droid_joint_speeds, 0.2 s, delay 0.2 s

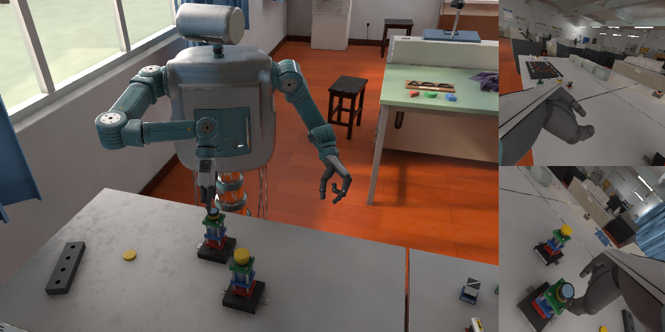R joints 88 19 -93 116 46 -97 103, 443 -30 1014, 0 0 -100, 99 -14 0, 32, tips 15 14 125, 15 80 126, 7 44 74. L joints -8 28 12 137 14 -67 86, 454 332 1019, 64 -45 -62, -58 -82 0, 11, tips 15 -28 124, 15 -66 125, 6 -44 74. Torso joints 358. Base. Camera 1403 99 1770, -84 -1 -55, 2 100 -4

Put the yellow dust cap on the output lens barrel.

[-0.23, 0.76, -0.06, 0.38, -0.38, 0.59, -0.05, 0.57, 0.000, 0.000, 0.000, 0.000, 0.000, 0.000, 0.000, 0.000, 0.000, 0.00, 0.00, 0.00, 0.00, 0.00, 0.00, 0.00, 0.88, 0.000, 0.000, 0.000, 0.000, 0.000, 0.000, 0.000, 0.000, 0.000, 0.000, 0.000, 0.000, 0.00]
